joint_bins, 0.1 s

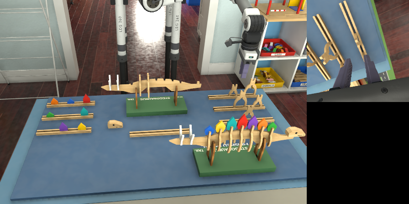R joints -99 100 100 102 82 78 97, 573 382 146, 0 0 -100, -99 15 0, 26. Torso joints 660. Base. Camera 1569 -99 739, -81 7 -59, 8 100 1

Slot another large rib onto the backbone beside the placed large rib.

129 126 129 119 127 128 128 61 128 128 128 128
